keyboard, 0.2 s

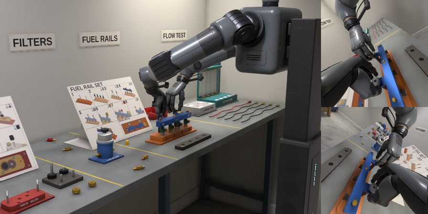R 78 423 1903, 0 100 2, -75 1 -67, 29, tips 17 24 124, 26 70 125, 6 69 125, -13 40 67. L -2 421 1796, -1 100 -1, -37 -1 -93, 29, tips 17 -24 124, 26 -70 125, 6 -70 124, -13 -40 67. Base. Camera 544, 0 21 98, 100 0 0

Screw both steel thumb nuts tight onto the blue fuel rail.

R> q17 x1 L> w1 q18
